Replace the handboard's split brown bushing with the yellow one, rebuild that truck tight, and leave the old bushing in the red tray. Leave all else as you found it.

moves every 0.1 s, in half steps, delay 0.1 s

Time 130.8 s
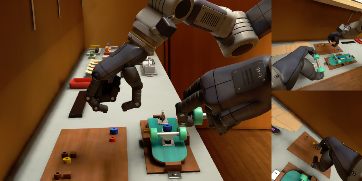C515 R488564427500600500401500488013t517527607i518567608m506543574r491540566l479539560e562535489 L530551384498571571600500504068t515494624i524411626m506410626r490457556l478458551e615569348

R429534498
R431534496
R438532498
R452528499
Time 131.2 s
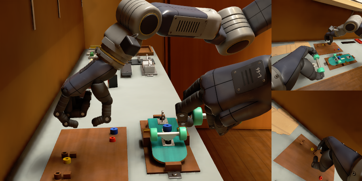C515 R473572426501600500401501488013t517527607i518567608m506543574r491540566l479539560e557532481 L530551384498571571600500504068t515494624i524411626m506410626r490457556l478458551e615569348

R469528501
R484524500e495494488
R496518501
hold
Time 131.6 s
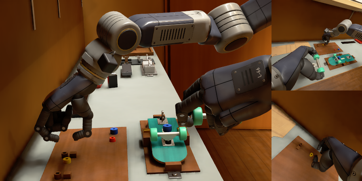C515 R465578426500600500401500488013t517527607i518567608m506543574r491540566l479539560e555529476 L530551384498571571600500504068t515494624i524411626m506410626r490457556l478458551e615569348

R503502500
hold
R503500500
hold
R503498500500498500500
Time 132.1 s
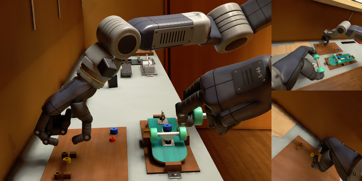C515 R465579426500600500401500488013t517527607i518567608m506543574r491540566l479539560e555529476 L530551384498571571600500504068t515494624i524411626m506410626r490457556l478458551e615569348

hold
hold
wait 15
Lm500505499
hold
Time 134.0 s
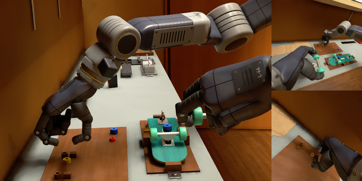C515 R465579426500600500401500487013t517527607i518567608m506543574r491540566l479539560e555529476 L530551384498571571600500504068t515494624i524411626m506410626r490457556l478458551e615569348

hold
Lt500487500i500506500
R501502502
R501512502 Lm500505500
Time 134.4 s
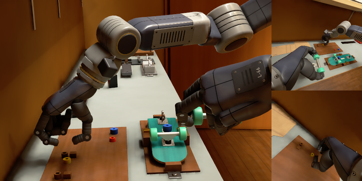C515 R465579426500600500401500487013t517527607i518567608m506543574r491540566l479539560e555529476 L530551384498571571600500504068t515494624i524411626m506410625r490457556l478458551e615569348

R501524502
R501534502
R501532502
R503524500 Lt501488499
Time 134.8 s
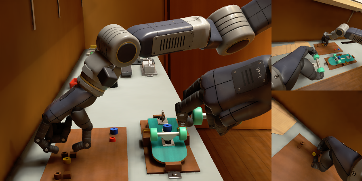C515 R464586426500600500401500487013t517527607i518567608m506543574r491540566l479539560e556531474 L530551384498571571600500504068t514493624i524410625m506410625r490457556l478458551e615569348

R503514500 Li499507500
R501510502
R501506502
hold
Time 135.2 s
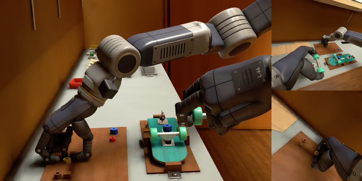C515 R464589426500600500401500487013t517527607i518567608m506543574r491540566l479539560e556532473 L530551384498571571600500504068t515493624i524411625m506410625r490457556l478458551e615569348

Rt501504500i500497501 Lt502488500
Rt500505500i500495501
Ri500495500
Rt500503500i500495500 Lt501488500
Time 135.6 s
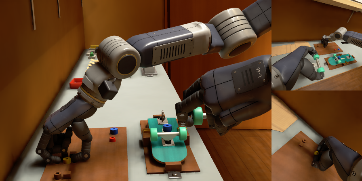C515 R464589426500600500401500487008t517531607i518564608m506543574r491540566l479539560e556532473 L530551384498571571600500504068t515494624i524411625m506410625r490457556l478458551e615569348

Ri500495500
Lt500488500
Rt500502500i500495500
Rt500499499i500499499
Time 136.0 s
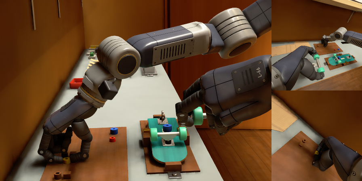C515 R464589426500600500401500487004t517532607i518559608m506543574r491540566l479539560e556532473 L530551384498571571600500504068t515494624i524411625m506410625r490457556l478458551e615569348

Rt501502498i501497498m500500498r500500498l500501498
Rt501504497i501496497m500500497r500500497l500500497
Rm500500497l501500497
Rt500505499i500495499m500500497r500500497l501500497
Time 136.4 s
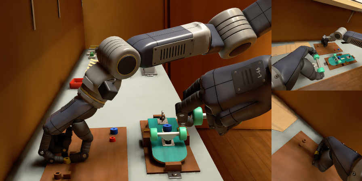C515 R464589426500600500401500488002t518533605i519558607m506543572r491540564l479539557e556532473 L530551384498571571600500504068t515494624i524411625m506410625r490457556l478458551e615569348

Rm500500497r500500497 Li500506501
Ri501495499m500500497l500500498
Rt500505498i501494498m500500497r499500497l500500498
Li500507500
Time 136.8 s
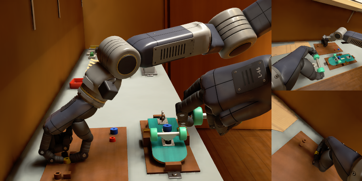C515 R464589426500600500401500487002t518533606i518558608m507543568r491540561l479539555e556532473 L530551384498571571600500504068t515493624i524410626m506410625r490457556l478458551e615569348

Rm500500497r500501497l500501498
hold
Rm500500497r500501498
R503498500m500501498r499501499l500501499
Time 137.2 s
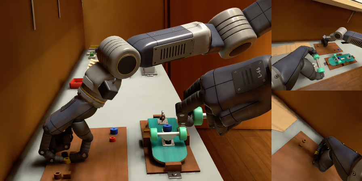C515 R464589426500600500401500487002t517533606i518558608m507543565r491541558l479540552e556532473 L530551384498571571600500504068t515494624i524411626m506410625r490457556l478458551e615569348

R503490500
R501484502
R501478502m500501499r500501499l500501499
R503472500
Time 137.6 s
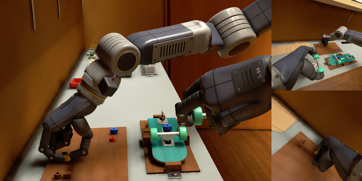C515 R464587426500600500401500488003t517533606i518558608m507544564r490541557l478541552e556532474 L530551384498571571600500504068t515494624i524411626m506410625r490457556l478458551e615569348

R503460500
R507452505
R517450514500502500500e501490528
R534458527
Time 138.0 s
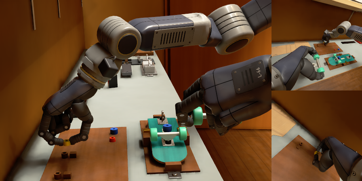C515 R465578427500600500401500488003t517533606i518558608m507545563r490542556l478542551e555530476 L530551384498571571600500504068t515494624i524411626m506410625r490457556l478458551e615569348

R550476539500502500500
R563490548500504500500
R575494556499504498500
R582494564499504498500e559538565
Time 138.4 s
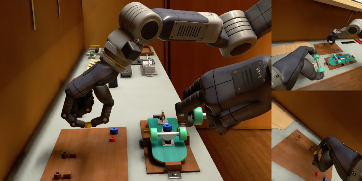C515 R477573436499600500400499490003t517533606i518558608m507545563r490542556l478542551e561534488 L530551384498571571600500504068t515494624i524411626m506410625r490457556l478458551e615569348

R583494566500506500500e565536560
R585494564502506499500e570536550
R585496564500504497500e574534542
R583496563500504497500e577532537
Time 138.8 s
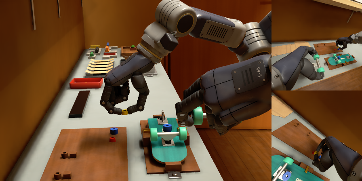C515 R495572450499600500400499494003t517533606i518558608m507545563r490542556l478542551e576543501 L530551384498571571600500504068t515494624i524411626m506410625r490457556l478458551e615568348

R578496559502504499500e575530528
R566496552502504499500e567524519
R552500539e555518511
R535506525
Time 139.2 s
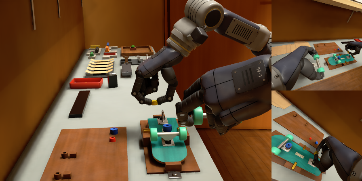C515 R511571462499600500400499498003t517533606i518558608m507545563r490542556l478542551e593550507 L530551384498571571600500504068t515494624i524411626m506410625r490457556l478458551e615568348

R519514513
R507516505
hold
R503500500500502500500
